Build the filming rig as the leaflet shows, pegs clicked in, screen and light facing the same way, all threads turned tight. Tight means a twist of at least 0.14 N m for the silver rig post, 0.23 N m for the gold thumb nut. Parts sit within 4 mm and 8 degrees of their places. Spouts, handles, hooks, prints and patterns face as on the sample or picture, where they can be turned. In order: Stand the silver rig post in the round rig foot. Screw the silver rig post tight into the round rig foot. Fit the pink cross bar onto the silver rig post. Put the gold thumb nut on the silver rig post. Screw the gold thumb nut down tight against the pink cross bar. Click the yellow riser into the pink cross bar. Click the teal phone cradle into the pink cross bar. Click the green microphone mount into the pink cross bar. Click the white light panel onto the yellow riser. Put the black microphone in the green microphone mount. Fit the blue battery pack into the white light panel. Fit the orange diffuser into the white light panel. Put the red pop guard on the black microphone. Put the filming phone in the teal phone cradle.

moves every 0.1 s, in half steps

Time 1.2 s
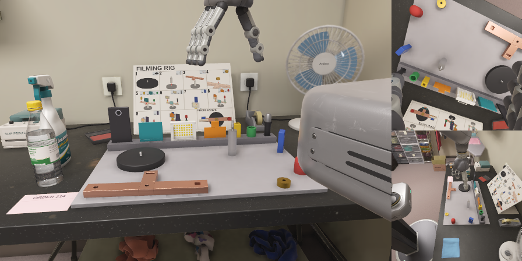C518 R519506418500600500409500458152t500408676i530590678m500590678r470590678e556393338

hold
Ri500503499r500503499
Ri500513494r500513494
Ri500520490r500520490
Ri500527483r500527483
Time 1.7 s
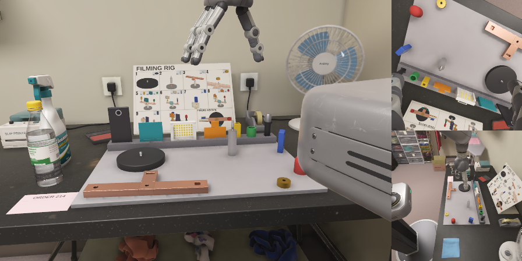C518 R519506418500600500409500458152t500408676i530606671m500590678r470606671e556393338

Ri500521485r500521485
Ri500513489r500513489
Ri500507494r500507494
hold
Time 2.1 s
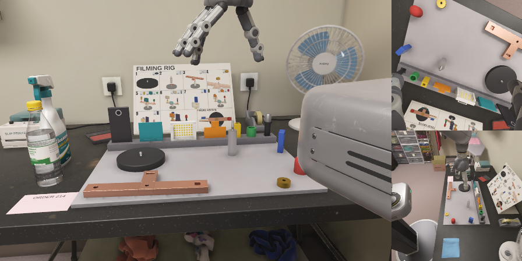C518 R519506418500600500409500458152t500407676i530624657m500590678r470624657e556393338

Rt500501500m500499500
R502506504t500509500m500491500
R503518511500498500500t500512500m500488500
R506536522500492500500t500511499m500489499
R510552531499482501500t500509499m500490499
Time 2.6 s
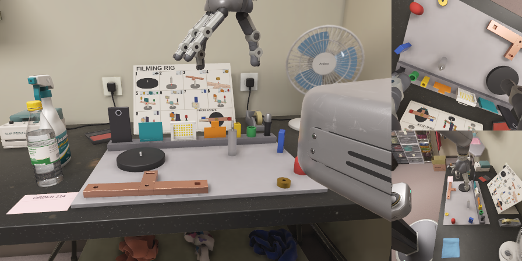C518 R520510421500600500411500455136t500419676i530625657m500578678r470625657e554395341

R513568539499474504500t500507500m500489500
R514580546499468504500t500507500m500488500
R516586548500466503500t500507500m500488500
R513588548500466503500t500507500m500488500
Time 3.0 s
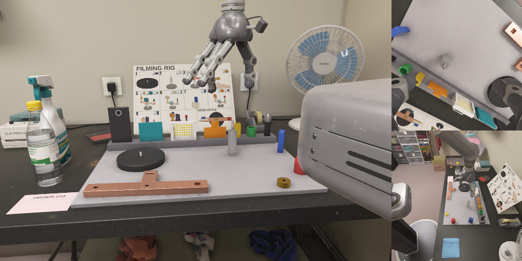C518 R522525429499600498421498439116t500426676i530625657m500566678r470625657e552402356

R513584539499470504500t500508500m500488500
R510576531500478503500t500508499m500488500
R506560520501488501500t500509499m500488500
R502542507501496501500t500509500m500488500
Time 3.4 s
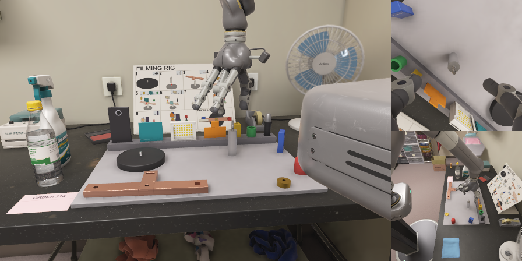C518 R524544438498600496435495424089t500436676i530625657m500549678r470625657e552411369

R500522500t500510500m500488500
R500508500t500510500m500488500
Rt500510500m500488500
Rt500511500m500495500
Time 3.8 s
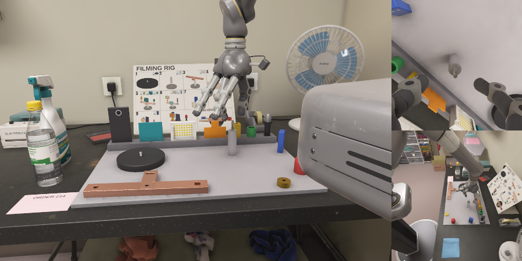C518 R524547438497600496436495424064t500447676i530625657m500535678r470625657e552412370

Rt500512500m500496500
Rt500512500m500498500
Rt500512500
Rt500504500m500498500
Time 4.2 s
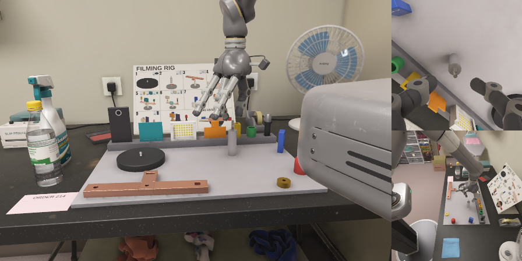C518 R524547438497600497436495424047t500460676i530625657m500531678r470625657e552412370

Rt500508498i500497503m500486496r500497503
Rt500504500i500500501m500499500r500500501
R503502500t500505500m500501501
R503512500t500504501m500504502
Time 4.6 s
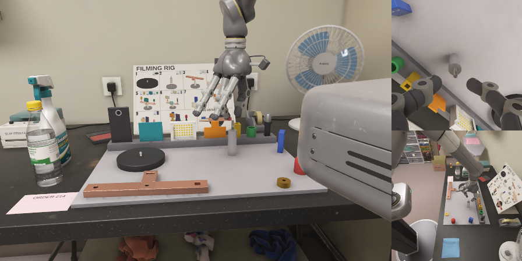C518 R525547438497600497436495424037t500466676i530624657m500526677r470624657e552412370

R504524498t500504500
R503538500m500495499
R503548500t500502500i500501499m500500499r500501499
R500548500m500501500
